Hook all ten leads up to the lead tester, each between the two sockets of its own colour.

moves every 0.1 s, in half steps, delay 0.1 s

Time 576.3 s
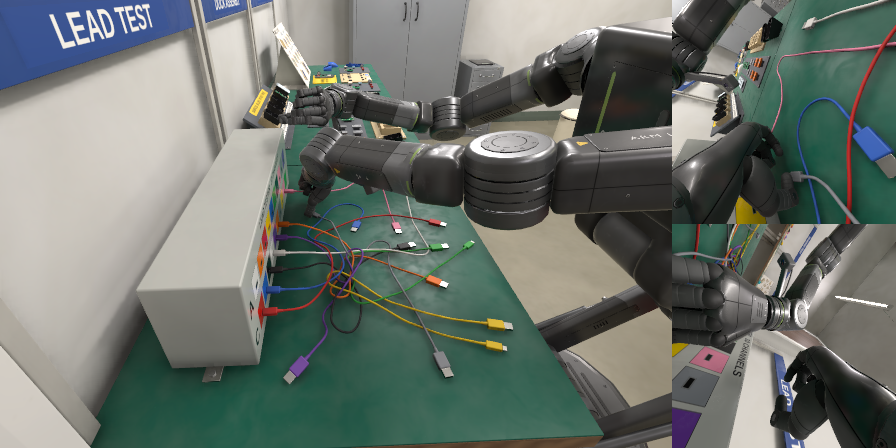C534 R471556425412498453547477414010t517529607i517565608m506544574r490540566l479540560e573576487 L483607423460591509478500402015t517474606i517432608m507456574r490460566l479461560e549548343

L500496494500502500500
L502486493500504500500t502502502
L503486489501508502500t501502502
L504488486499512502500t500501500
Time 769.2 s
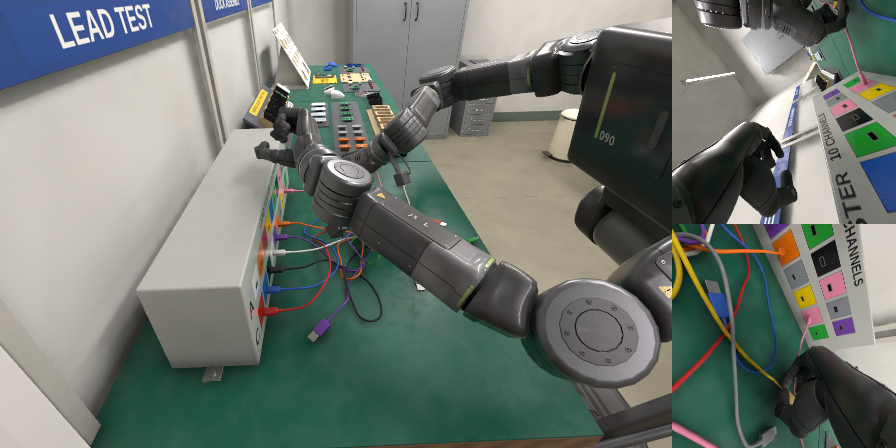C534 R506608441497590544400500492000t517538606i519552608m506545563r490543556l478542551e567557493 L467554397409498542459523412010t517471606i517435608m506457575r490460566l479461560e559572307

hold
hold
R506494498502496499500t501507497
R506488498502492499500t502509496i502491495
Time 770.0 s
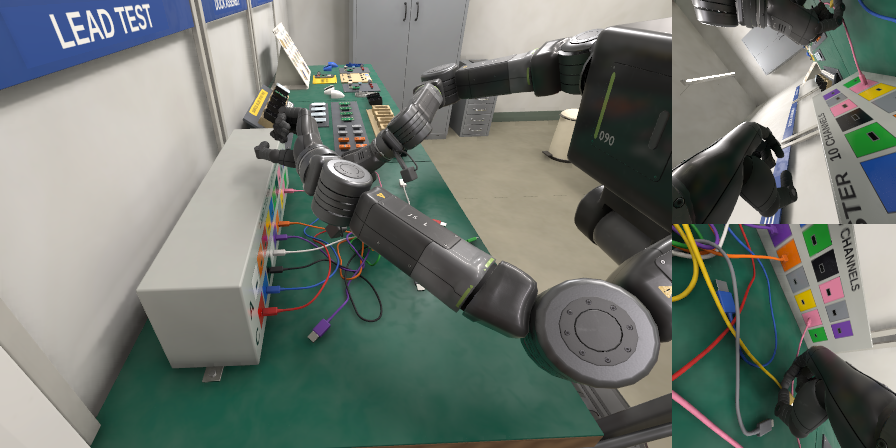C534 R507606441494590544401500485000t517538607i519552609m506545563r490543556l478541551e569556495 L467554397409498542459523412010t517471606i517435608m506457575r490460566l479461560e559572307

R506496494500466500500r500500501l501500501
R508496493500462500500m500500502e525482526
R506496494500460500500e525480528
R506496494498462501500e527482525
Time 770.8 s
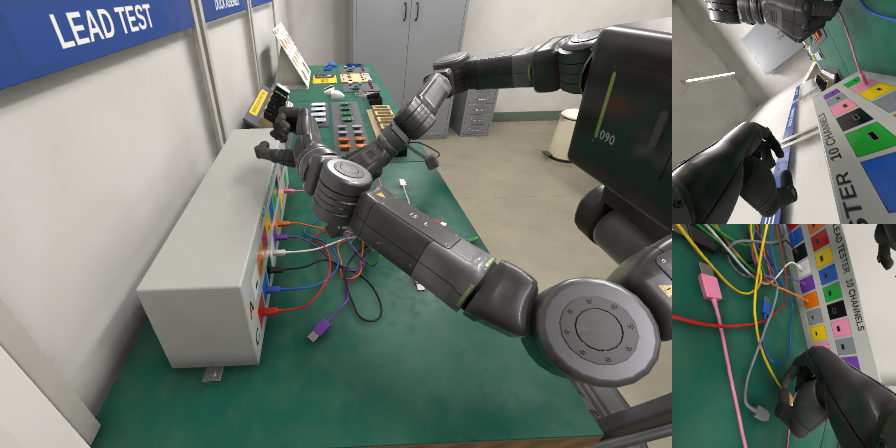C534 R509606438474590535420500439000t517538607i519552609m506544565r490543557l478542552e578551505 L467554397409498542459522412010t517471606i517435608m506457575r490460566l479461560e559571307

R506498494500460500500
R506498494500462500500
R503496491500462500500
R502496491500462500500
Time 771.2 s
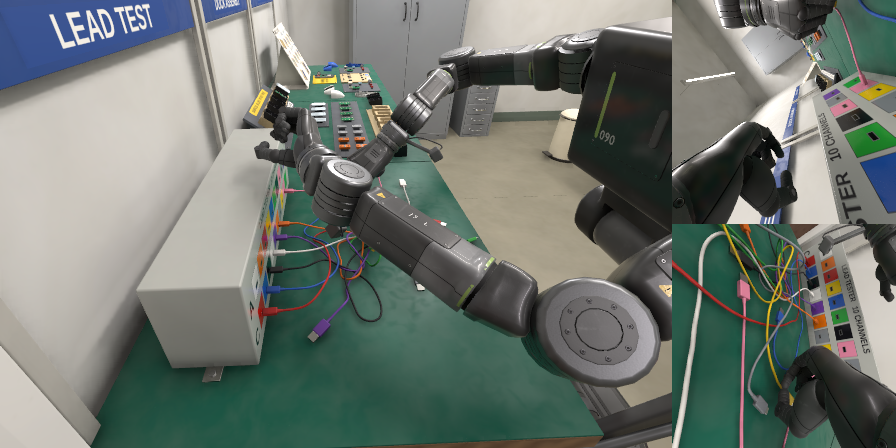C534 R509606437465590527440501420000t517538607i519552609m506544565r490543557l478542552e582548508 L467554397409498542459523412010t517471606i517435608m506457575r490460566l479461560e559571307

R502498491500460500500
R502498491500460500500
R502496491500460500500
R500496492500462500500
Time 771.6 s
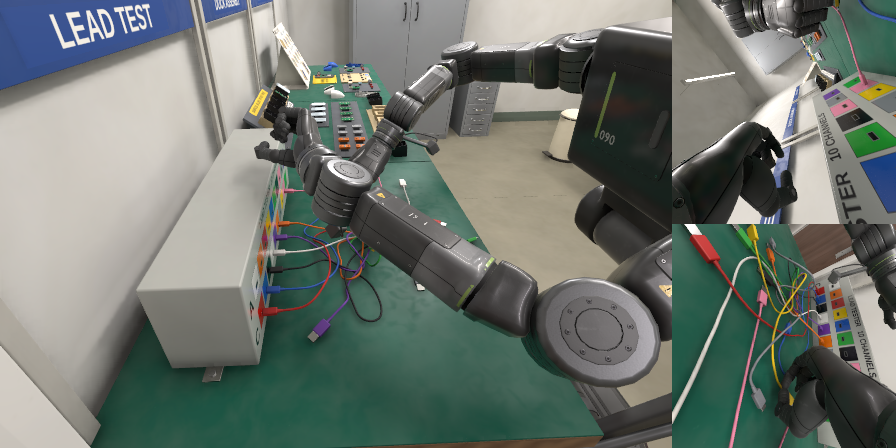C534 R509606435460590518460501408000t517538607i519552609m506544565r490543557l479542552e584545509 L467554397409498542459523412010t517471606i517435608m506457575r490460566l479461560e559571307

R500498492500462500500e491486497
R501498489500460500500
R501496489500460500500
R503498491500460500500
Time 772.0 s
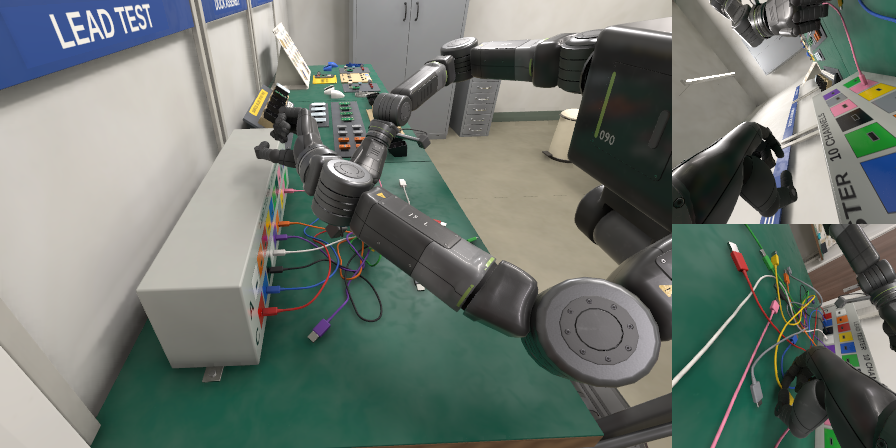C534 R509606433456590505489501401000t517538607i519552609m506544565r490543557l478542552e582543509 L467554397409498542459523412010t517471606i517435608m506457575r490460566l479461560e559571307

R503498491500462500500
R501498489500462500500
R489494485500466500500
R479494479500472500500
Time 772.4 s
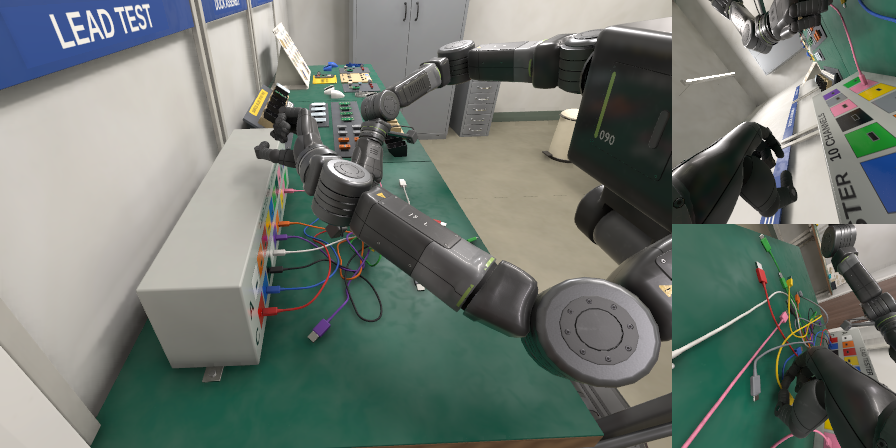C534 R509605431457590494515500401000t517538607i519552609m506544565r490543557l478542552e580544507 L467554397409498542459523412010t517471606i517435608m506457575r490460566l479461560e559571307

R472494475500480500500
R472494475500486500500
R481496485
hold
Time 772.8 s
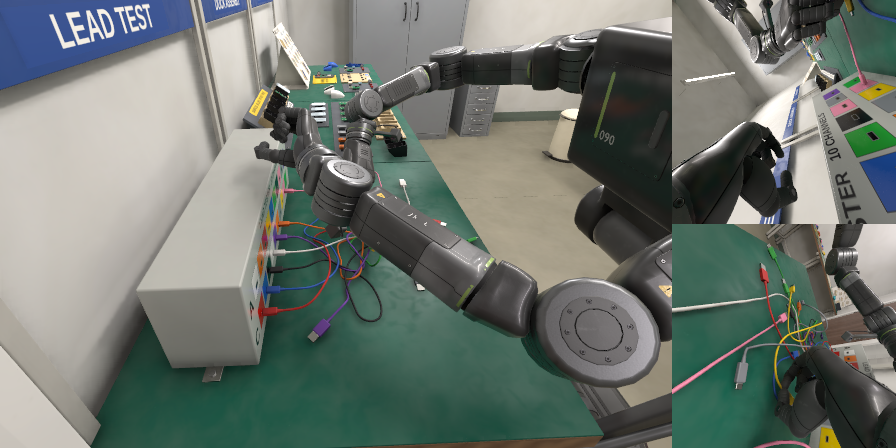C534 R504605427458590487530500405000t517538607i519552609m506544565r490543557l478542552e573547502 L467554397409498542459523412010t517471606i517435608m506457575r490460566l479461560e559571307

hold
hold
R479494487501506502500t502508496i502491495m500500501r500499501l500499501e483494486
R453490477499512502500t502514492i503487491e469494474
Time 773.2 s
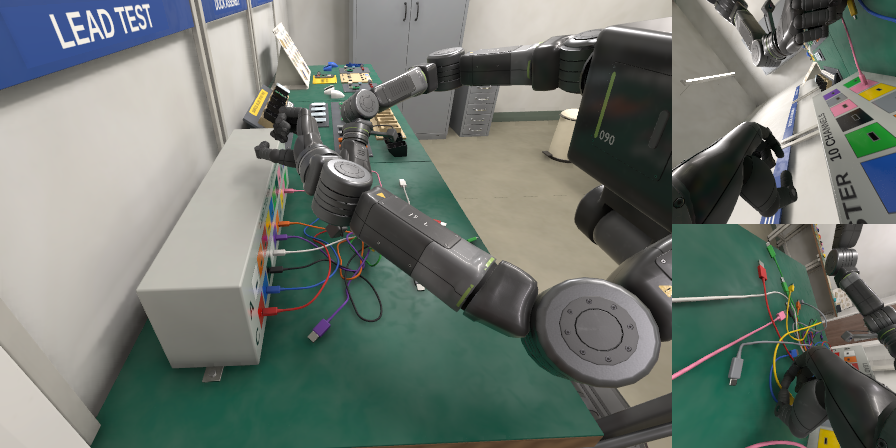C534 R503605426458590486531500405000t517538607i519552609m506544565r490543557l478542552e572547501 L467554397409498542459522412010t517471606i517435608m506457575r490460566l479461560e559571307

R436486469499516504500t503517490i504485489m500500499r500500499l500500499e460494464
R437488473501518502500
R441484476501518504500m500501498r500501498
R447484483499516504500t503518488i504483487
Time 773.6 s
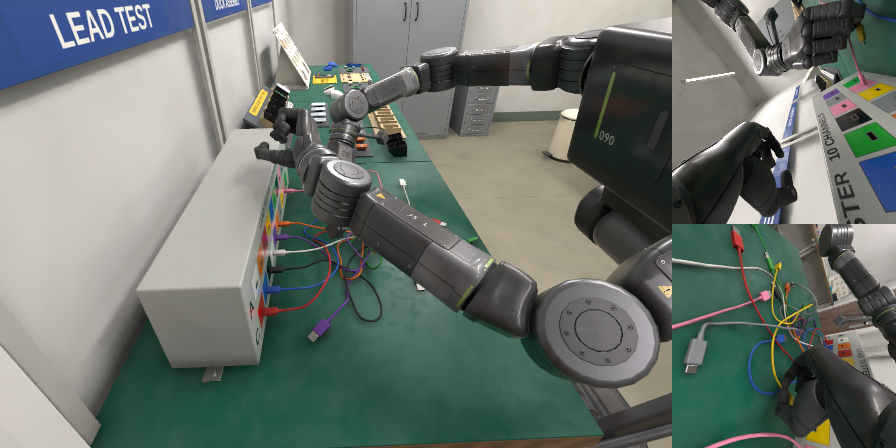C534 R491603421456589490522500402000t517539607i519551609m506544564r490542557l478541552e565546495 L466554397409498542459523412010t517471606i517435608m506457575r490460566l479461560e559572307

R452484487499514504500t503516490i504485489l500501499
R461486489499512502500
R479490492
hold
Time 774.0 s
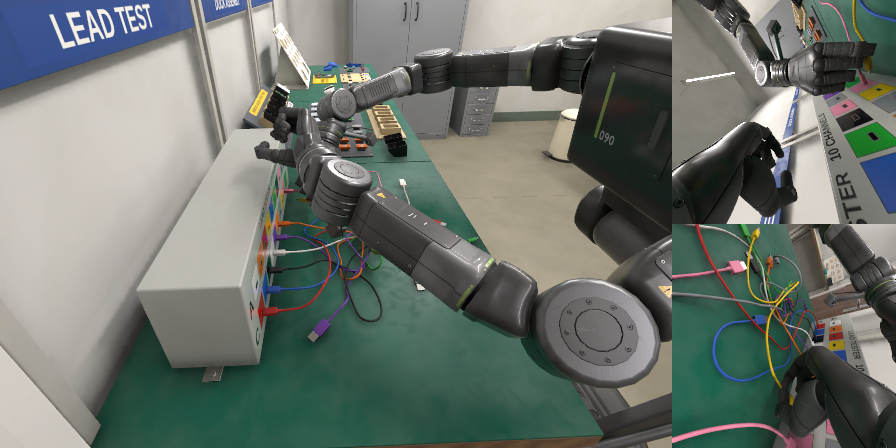C534 R481601419454588494512500401000t517539607i519551609m506545563r490543556l478542551e560546489 L467554397409498542459523412010t517471606i517435608m506457575r490460566l479461560e559571307

hold
hold
R502498499
R502500499500502500500t502514491i503486490m500500499
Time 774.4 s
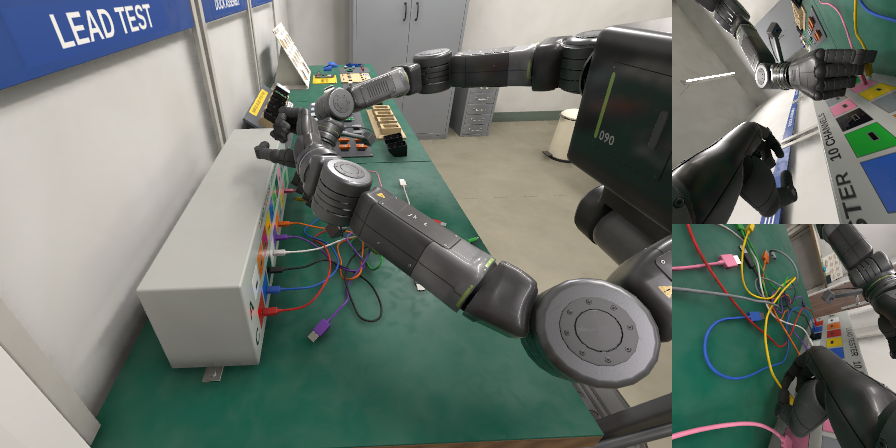C534 R480600419453588495511500401000t517539607i519551609m506545563r490543556l478542551e560546488 L467554397409498542459523412010t517471606i517435608m506457575r490460566l479461560e559571307

R504508501500508500500t502511493i503489492
R507516502502514499500t502509495i502491494
R507522504501520498500t502507496i502492495
R507522504499520498500t501506497i501493496e504492505
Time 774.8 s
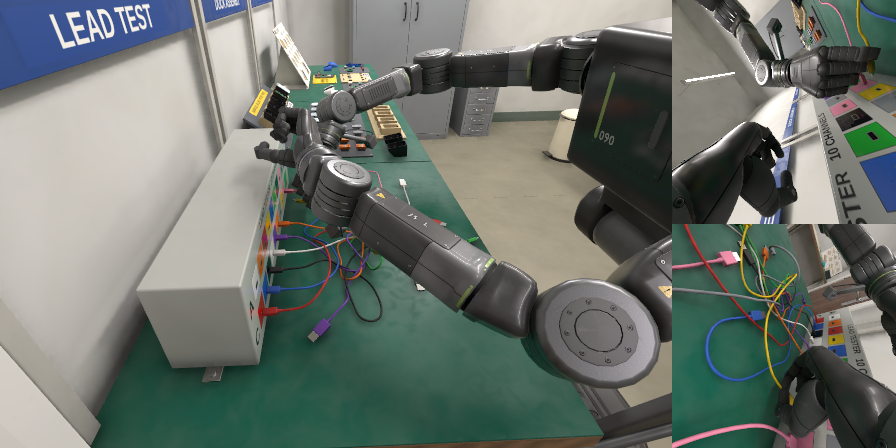C534 R481602419453588497506500400000t517539607i519551609m506545562r490543556l478542551e560546489 L467554397409498542459523412010t517471606i517435608m506457575r490460566l479461560e559571307

R507520504499516498500t501505497i501494496
R505514503i501495496m500500501l501499501
R504510499501502498500t501505498i501495497m500499502r500500501
R501506498501496498500t501504498m500499503r500499502l501499502
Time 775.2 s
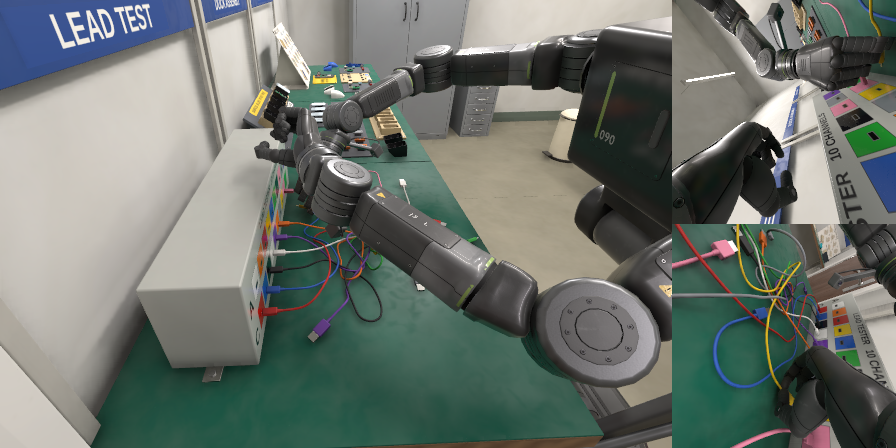C534 R482606420455589502496500400000t517538607i519551609m506545562r490543556l478542551e561545490 L467554397409498542459522412010t517471606i517435608m506457575r490460566l479461560e559571307

R503502495499492498500i501496497
R503502495499488498500m500500502r500499502l500500502
R503502495500482500500l500500501
R502502493500478500500t501505498i501495497
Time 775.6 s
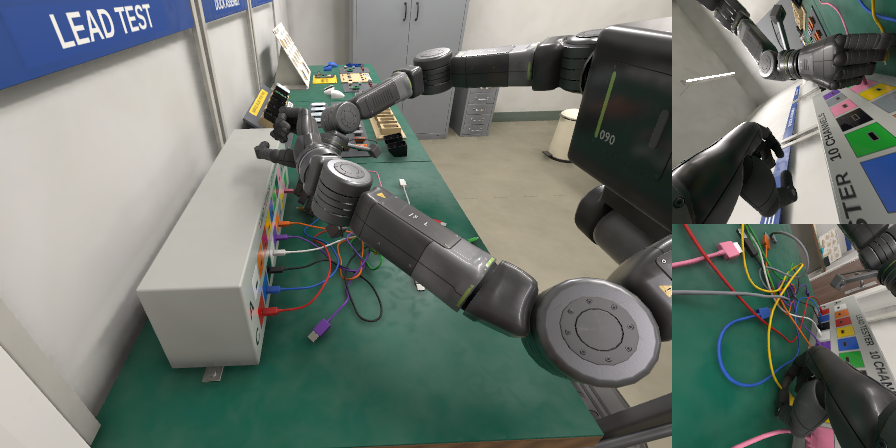C534 R482607420456590500500500400000t517538607i519551608m506544565r490542558l478541553e561546489 L467554397409498542459523412010t517471606i517435608m506457575r490460566l479461560e559571307

R503502491500476500500r500500499
R503502491500476500500t501506498i501494497m500500499r500501499l500500499
R503502491500474500500m500500498r500501498
R503502491502472499500t501506497l500501498
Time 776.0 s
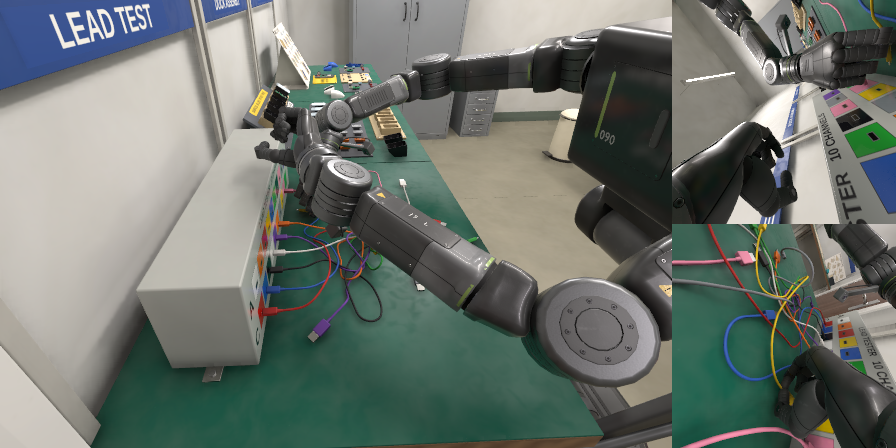C534 R482608419456590493515500401000t517538606i519551608m506544566r490542558l478541553e560549487 L467554397409498542459523412010t517471606i517435608m506457575r490460566l479461560e559571307

R503504491502468499500m500501498r499501498
R502504493500468500500
R502502493500468500500
R503502491500468500500
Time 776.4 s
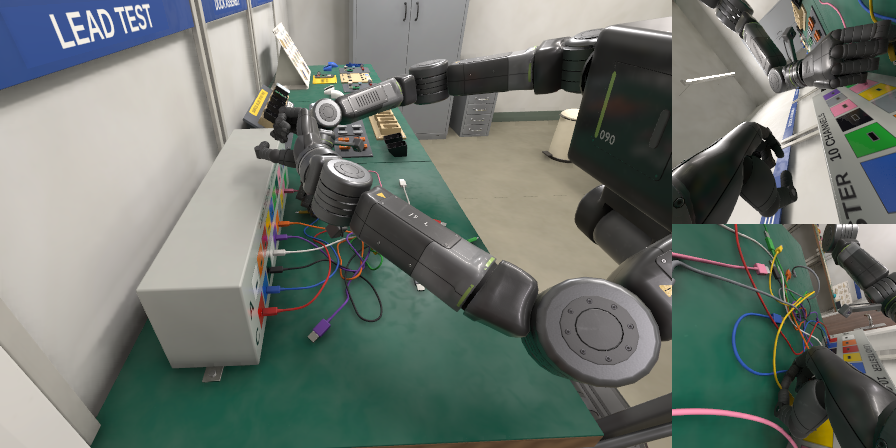C534 R482608418459590485534500406000t517538606i519551608m506545563r490543556l478542551e557551482 L467554397409498542459523412010t517471606i517435608m506457575r490460566l479461560e559571307

R503502491500470500500
R504502493500472500500e479498467
R502502493500476500500
R503502495502482499500
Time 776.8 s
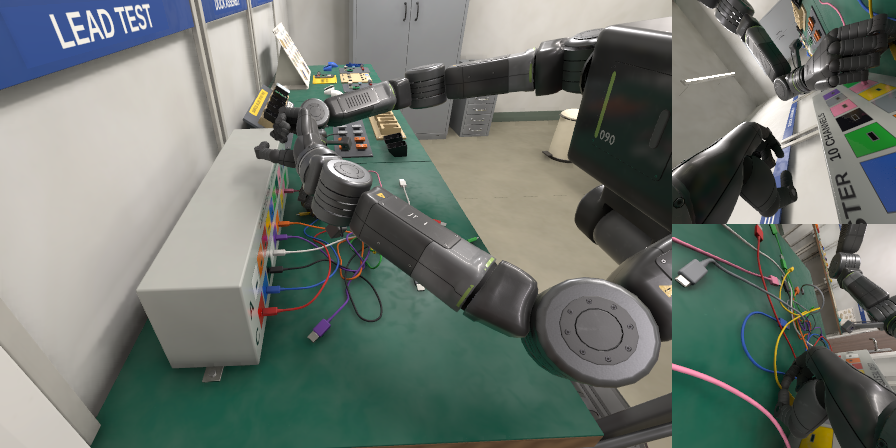C534 R482608416463590476553500415000t517538606i519551608m506545563r489543556l478542551e554552477 L467554397409498542459523412010t517471606i517435608m506457575r490460566l479461560e559571307

R503502495
hold
hold
hold
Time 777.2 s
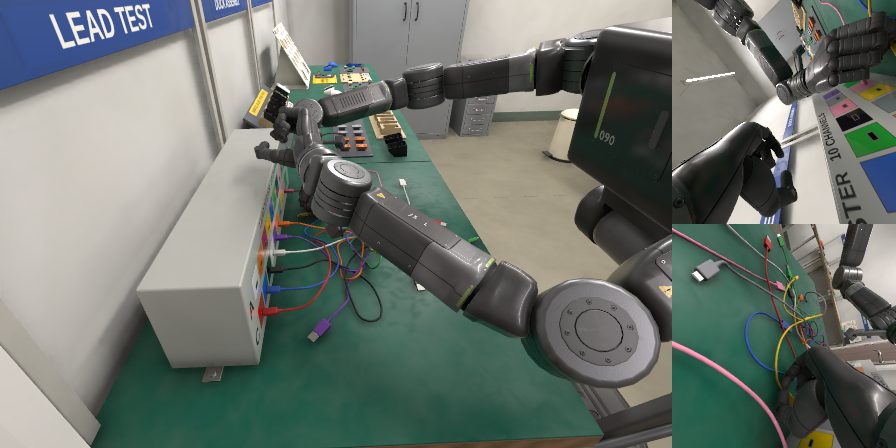C534 R482608416465590474559500419000t517538606i519551608m506545563r489543556l478542551e552551474 L467554397409498542459523412010t517471606i517435608m506457575r490460566l479461560e559571307

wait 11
R501500498501506502500t502514493i503488492m500499501r500499501l501499501
R501496498501514502500t504524484i505480483m500499502r500499502
R501492498500520500500t506531474i507473473r500500501
R501488498498524501500t506529476i507474475m500500499r500501499l500501499
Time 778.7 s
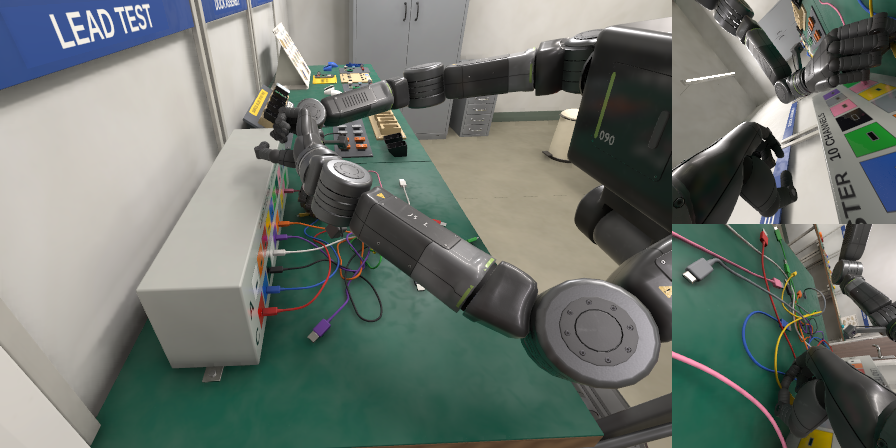C534 R482607416463590477554501416000t517539606i519551608m506544564r490542558l478541552e553551475 L467554397409498542459523412010t517471606i517435608m506457575r490460566l479461560e559571307

R502486499498524501500t505525481i506476479m500501498r500501498
R501486502499526502500t504520485i505479483m500500497r500501498l500501498
R501484502499528502500t503517488i504482486m500501497r500501498l500501498
R499482502499530502500t503515490i504484488m500501499
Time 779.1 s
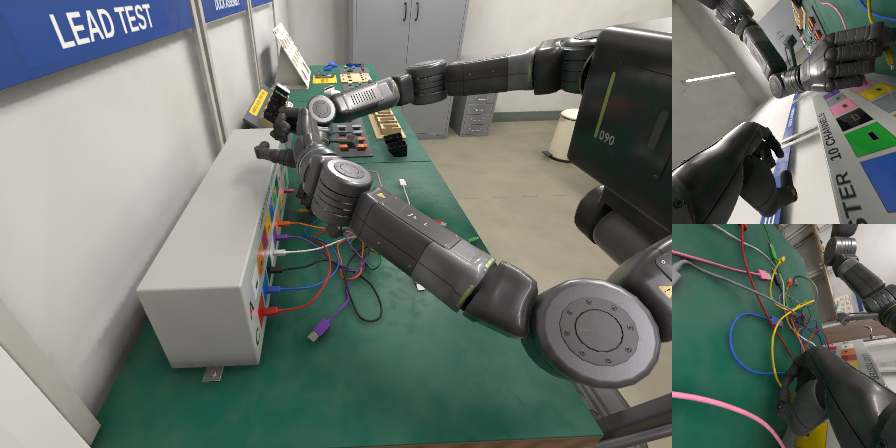C534 R481605416459590483538500408000t517540607i519551608m507545562r490543556l478542551e556550481 L467554397409498542459523412010t517471606i517435608m506457575r490460566l479461560e559571307

R499482502501530502500e511480524
R498482501501530502500m500500501l501499501e508476520
R498482501499528504500r500500501
R501484502499526502500
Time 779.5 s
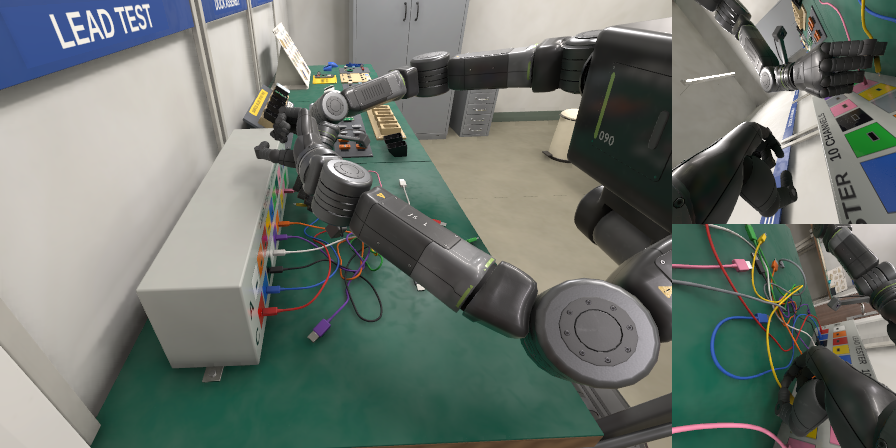C534 R481602417455589492518500402000t517540607i519551608m507546562r490544555l478542550e558547486 L467554397409498542459523412010t517471606i517435608m506457575r490460566l479461560e559572307

R501488502499522502500m500500501
R501490502501516502500
hold
R501496498500502500500
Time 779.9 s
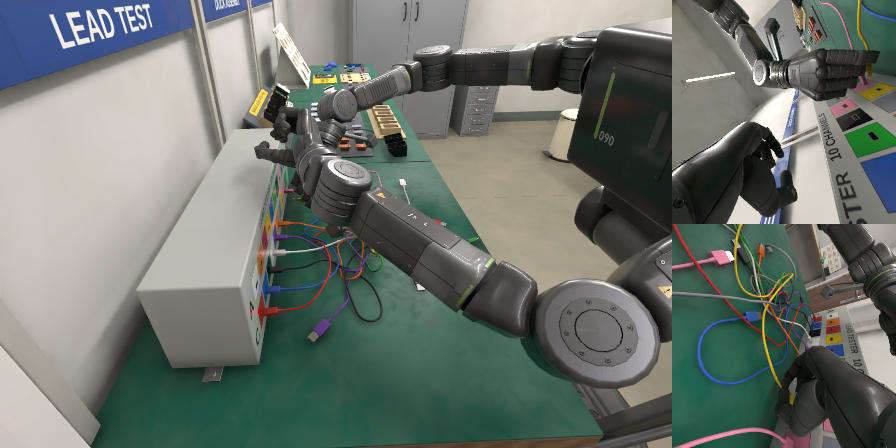C534 R480600418453588498505500400000t517540607i519551608m507545562r490544556l478542551e560544489 L467554397409498542459522412010t517471606i517435608m506457575r490460566l479461560e559572307

hold
hold
hold
R499500496506500500500
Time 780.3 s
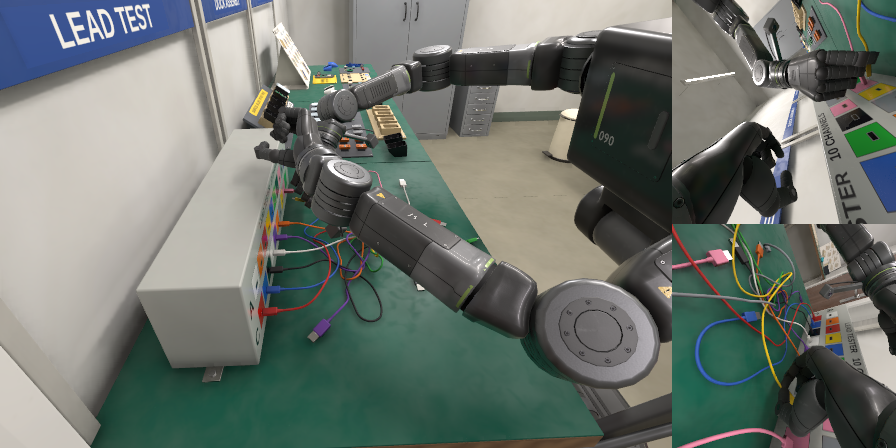C534 R480600418453588498505500400000t517540607i519551608m507545562r490544556l478542551e560544489 L467554397409498542459523412010t517471606i517435608m506457575r490460566l479461560e559572307

R493502496513500500500
R488502495517500501500
R488502495517502501500
R490502495517500501500
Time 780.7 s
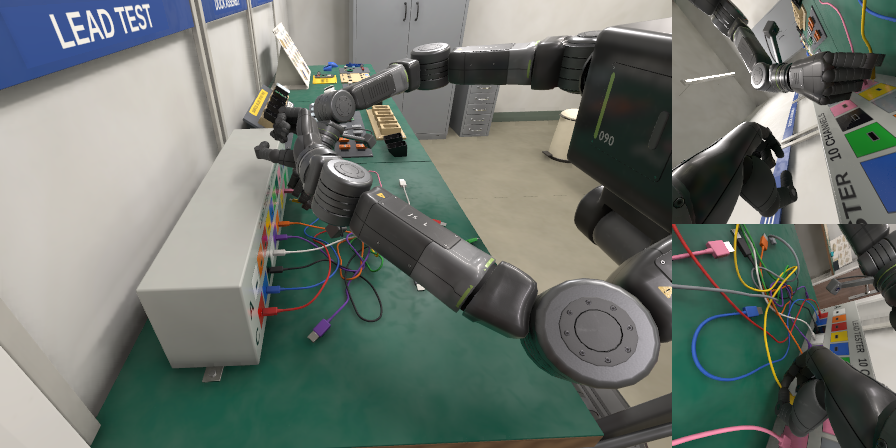C534 R478601418453588505504508400000t517540607i519551608m507545562r490544556l478542551e558542486 L467554397409498542459523412010t517471606i517435608m506457575r490460566l479461560e559572307

R489500497515500502500
R491500497513500500500
R493500496511500501500
R494498495
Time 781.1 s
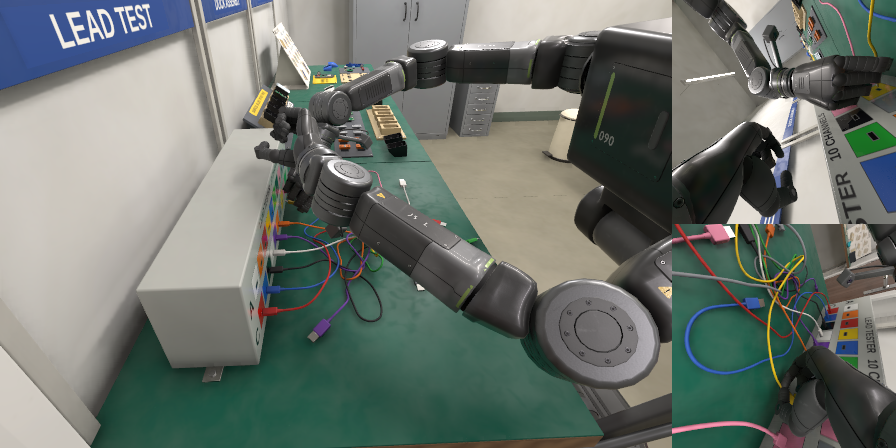C534 R476602418453587514504518402000t517540607i519551608m507545562r490544556l478542551e555540482 L467554397409498542459523412010t517471606i517435608m506457575r490460566l479461560e559572307

R495498497
R494498500
R496498499
hold
